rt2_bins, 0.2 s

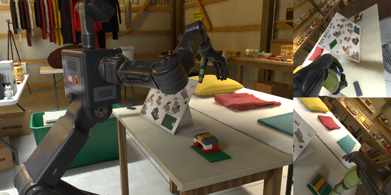R 377 -398 310, 0 0 -100, 100 0 0, 96, tips 15 -12 123, 21 106 124, 4 106 125, -13 107 122, -28 104 102. L 429 328 190, 0 -1 -100, -44 90 -1, 0, tips 18 -33 107, 19 -54 108, 6 -43 74, -10 -40 66, -21 -39 60. Base. Camera -461 -1135 496, 55 80 -23, 82 -58 -3

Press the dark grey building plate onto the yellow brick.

0 128 128 128 128 128 128 0 128 128 128 128 128 128 128 128 128 128 128 128 128 128 128 128 128 128 128 128 128 254 128 127 128 128 128 128 128 128 128 128 128 128 128 128 128 128 128 128
